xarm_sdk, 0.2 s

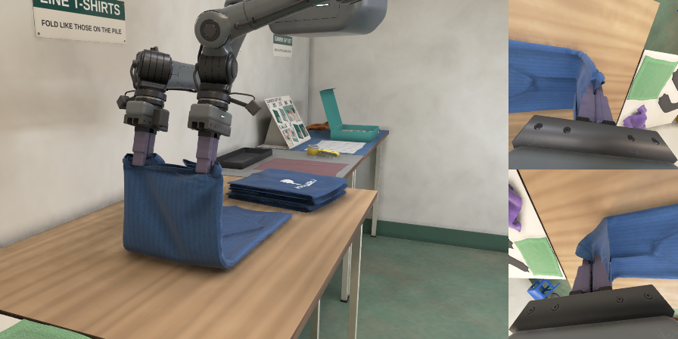R 592 -61 226, 27 8 -96, -92 -28 -29, 7. L 546 93 226, 27 8 -96, 92 28 29, 5. Base. Camera 1168 781 423, -73 -65 -21, -67 75 0
right.set_servo_cartesian([592.3, -61.2, 226.1, -163.4, 0.2, -73.3])
right.set_gripper_position(66)
left.set_servo_cartesian([546.5, 92.8, 225.8, 163.4, -0.1, 106.8])
left.set_gripper_position(42)
base.move(0.0, 0.0, 0.0)

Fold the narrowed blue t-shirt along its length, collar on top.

right.set_servo_cartesian([578.3, -65.4, 240.0, -161.6, -0.1, -73.3])
right.set_gripper_position(46)
left.set_servo_cartesian([531.7, 87.8, 238.7, 161.8, -0.3, 106.8])
left.set_gripper_position(0)
